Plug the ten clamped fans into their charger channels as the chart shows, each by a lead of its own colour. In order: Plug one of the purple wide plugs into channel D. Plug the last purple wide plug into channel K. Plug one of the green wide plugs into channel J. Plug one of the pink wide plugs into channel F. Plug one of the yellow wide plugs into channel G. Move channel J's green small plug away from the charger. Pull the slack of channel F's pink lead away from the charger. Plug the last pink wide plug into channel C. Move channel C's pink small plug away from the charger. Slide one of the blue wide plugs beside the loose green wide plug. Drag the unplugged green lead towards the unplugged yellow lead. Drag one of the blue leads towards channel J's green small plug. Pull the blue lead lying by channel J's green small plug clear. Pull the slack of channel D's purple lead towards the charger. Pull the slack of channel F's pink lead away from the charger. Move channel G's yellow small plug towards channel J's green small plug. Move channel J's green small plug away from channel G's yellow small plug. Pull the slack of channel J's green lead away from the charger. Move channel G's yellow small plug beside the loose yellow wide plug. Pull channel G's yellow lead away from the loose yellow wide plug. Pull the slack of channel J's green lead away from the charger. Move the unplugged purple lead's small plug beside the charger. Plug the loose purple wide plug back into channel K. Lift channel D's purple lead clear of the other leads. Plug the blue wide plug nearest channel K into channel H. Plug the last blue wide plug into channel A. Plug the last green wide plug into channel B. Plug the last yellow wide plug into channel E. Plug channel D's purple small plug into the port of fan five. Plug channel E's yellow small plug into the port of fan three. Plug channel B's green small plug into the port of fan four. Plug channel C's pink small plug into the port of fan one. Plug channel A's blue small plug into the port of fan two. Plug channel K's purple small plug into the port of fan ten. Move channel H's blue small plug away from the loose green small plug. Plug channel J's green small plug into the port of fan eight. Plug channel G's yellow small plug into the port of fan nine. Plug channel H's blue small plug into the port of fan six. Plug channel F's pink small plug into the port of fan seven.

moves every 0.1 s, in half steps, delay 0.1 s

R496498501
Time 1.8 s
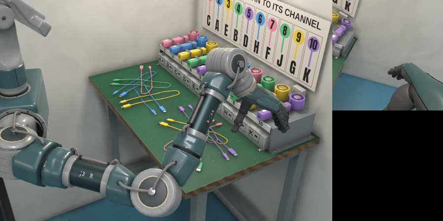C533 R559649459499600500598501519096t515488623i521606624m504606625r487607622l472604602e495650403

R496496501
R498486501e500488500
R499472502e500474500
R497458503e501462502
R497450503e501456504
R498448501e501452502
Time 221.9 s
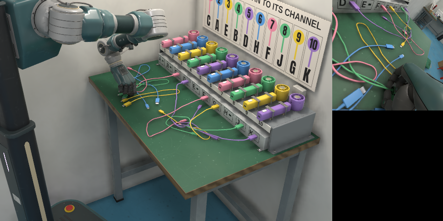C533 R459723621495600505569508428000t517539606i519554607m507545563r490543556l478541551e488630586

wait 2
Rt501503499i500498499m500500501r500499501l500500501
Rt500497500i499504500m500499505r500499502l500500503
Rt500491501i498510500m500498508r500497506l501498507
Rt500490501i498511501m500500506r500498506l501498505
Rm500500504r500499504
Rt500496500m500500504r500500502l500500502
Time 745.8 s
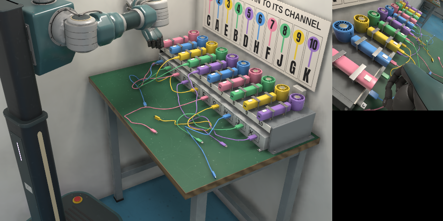C533 R491694678510596526559516421000t517541604i520552608m506547560r490544554l477543548e490627608

Ri500500499m500498505r500498505l501498504
Rt501504498i501495497m500499504l501499503
R488498493500496500500t501499503i500501503m500500504r500499502l501499503
R475498487501492502500t499480516i497520515m500500506r500499505l501499504
R469496482503490503500t498466519i497537518m500500506l500499503
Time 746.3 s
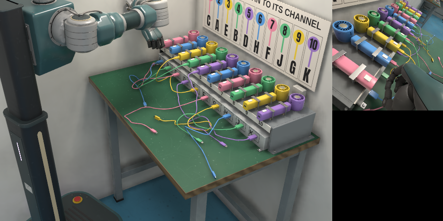C533 R490694678509596526560516422000t517541605i521552608m506544567r490542559l478540554e490627608

R470496484503488503500t500468514i496533512m500500505r500500504l500500503
R473498485501480502500t499478505i497520503r500500502l500500502
R473500487498470501500r500500502
R476502489498464499500t498496500l500500501
R480502489498462499500
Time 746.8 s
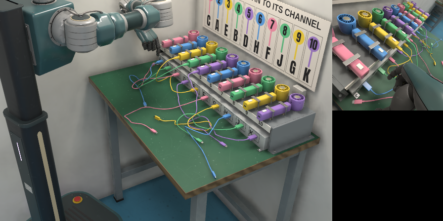C533 R483694674503596528571518432050t516502624i516591626m506544574r490541565l478539558e494626605

R482500489498462499500t500501500l501500501
R483500491498462499500i500499500
R483502491498462499500
R483504493498462499500
R486504496498462499500
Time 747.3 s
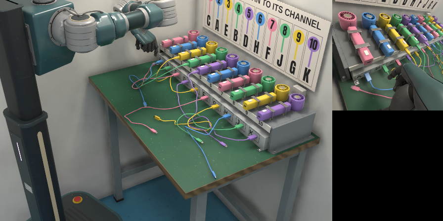C533 R478694671495596526590516459050t515502624i515591626m506544574r490541566l479539559e498624601

R489506499498464499500
R492508502498464499500
R494510506497462497500
R495510506495462497500
R495510506496462499500
